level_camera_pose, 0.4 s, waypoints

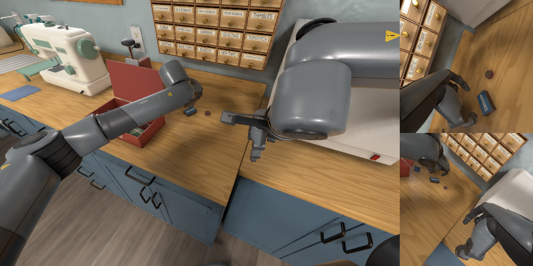R 137 302 259, 0 100 0, 27 0 96, 33, tips 16 12 124, 27 80 125, 6 44 75, -13 40 67. L -45 384 585, -27 89 36, -70 7 -71, 33, tips 17 -12 123, 27 -80 125, 6 -44 75, -13 -40 67. Base. Head -8 45. Camera 1334, 0 71 71, 100 0 0
R534575315500600500527500596033t500500500i500500500m500500500r500500500 L489596396473589536430507429033t500500500i500500500m500500500r500500500 B500500500 E500500

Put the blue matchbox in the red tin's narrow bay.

R534576315500600500527500596033 L489597396473589536430507429034t500502500i500497500
